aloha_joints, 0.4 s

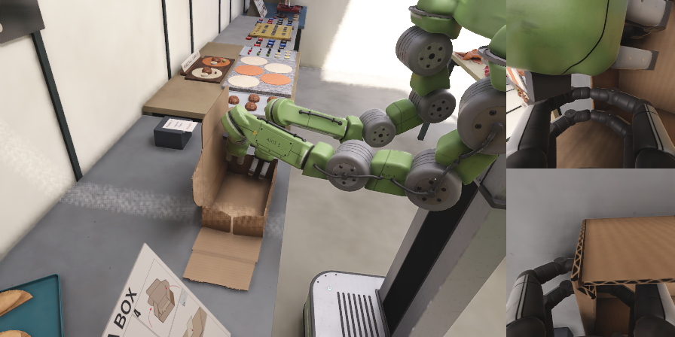R joints -6 -29 72 61 34 -110 -43, 503 -161 12, 23 0 -97, 10 99 2, 7, tips 18 -12 125, 18 10 126, -18 11 125, -18 -12 124. L joints -24 15 52 33 63 -96 -46, 567 -171 89, 5 -63 -78, 17 77 -61, 0, tips 19 5 129, 18 -6 130, -18 -6 131, -18 6 131. Torso joints 659. Base. Camera 471 764 697, 4 -81 -58, -99 -9 7
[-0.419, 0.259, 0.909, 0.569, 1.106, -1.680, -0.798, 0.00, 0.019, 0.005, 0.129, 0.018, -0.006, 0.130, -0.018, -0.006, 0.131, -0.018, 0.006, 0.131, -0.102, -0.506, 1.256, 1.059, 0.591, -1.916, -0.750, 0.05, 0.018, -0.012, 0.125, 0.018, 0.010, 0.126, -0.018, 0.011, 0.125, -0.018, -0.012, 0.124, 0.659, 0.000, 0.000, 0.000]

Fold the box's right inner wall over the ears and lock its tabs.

[-0.420, 0.267, 0.871, 0.563, 1.093, -1.645, -0.830, 0.00, 0.019, -0.006, 0.121, 0.018, 0.014, 0.115, -0.018, 0.014, 0.114, -0.018, -0.014, 0.114, -0.097, -0.498, 1.248, 1.050, 0.591, -1.914, -0.758, 0.00, 0.018, -0.010, 0.124, 0.018, 0.000, 0.119, -0.018, -0.001, 0.118, -0.018, 0.000, 0.119, 0.659, 0.000, 0.000, 0.000]
